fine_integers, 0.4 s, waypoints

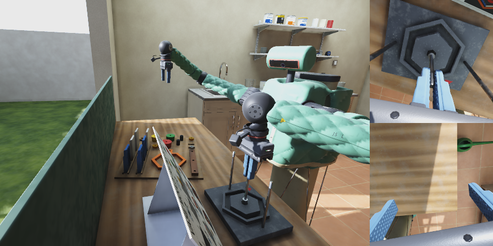R 568 -557 1175, 0 0 -100, 0 -100 0, 110. L 593 370 1003, -1 0 -100, 0 -100 0, 7. Camera 991 786 1344, -37 -87 -32, -92 38 3
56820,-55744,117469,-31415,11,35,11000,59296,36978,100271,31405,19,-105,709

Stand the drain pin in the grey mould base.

56818,-55759,117460,-31421,10,22,11000,59298,36941,100167,31425,19,-105,2808
